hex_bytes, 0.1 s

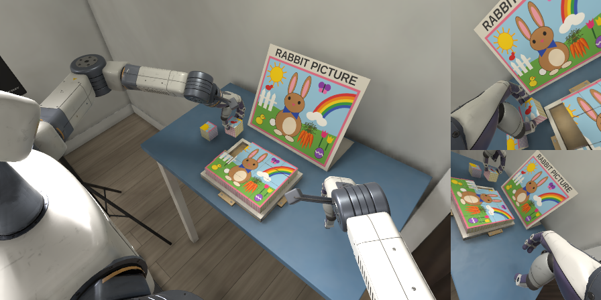R 183 605 344, 0 100 1, 24 -1 97, 54, tips 15 13 124, 24 81 125, 7 82 125, -10 40 66, -22 39 59. L -36 631 708, 1 100 0, -63 1 -78, 40, tips 15 -19 124, 24 -74 125, 6 -74 125, -10 -42 56, -22 -42 51. Base. Camera 1588, -7 73 68, 100 10 0

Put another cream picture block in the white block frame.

8008008008008008006F98008008008008008008008008008008008008008008008668518758067FD830BCA800800800800800800800800800800800800800800800800800800
